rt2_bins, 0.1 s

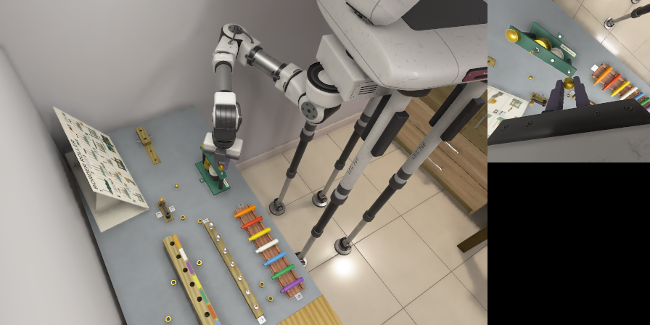R 560 44 157, 0 1 -100, -88 47 0, 20. Base. Camera 761 652 1056, -25 -54 -81, -95 29 10

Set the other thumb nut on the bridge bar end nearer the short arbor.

0 128 128 127 128 128 128 255 128 128 128
